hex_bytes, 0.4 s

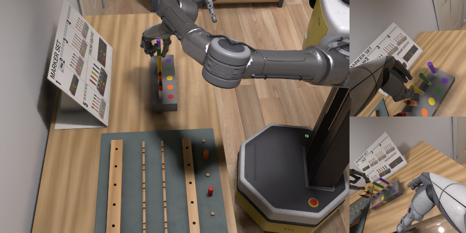R 100 1005 1289, -10 43 -90, -88 38 28, 104, tips 9 -10 133, 25 112 135, 6 113 135, -11 113 131. L -61 966 1059, 5 100 -1, 95 -5 -32, 24, tips 15 -31 134, 26 -71 136, 7 -71 135, -11 -43 71. Base. Camera 1145, 0 78 62, 100 0 0

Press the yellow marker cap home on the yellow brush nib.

8008008008008008000008008008008008008008008008008008008007F273D84F7DE806802C40800800800800800800800800800800800800800800800
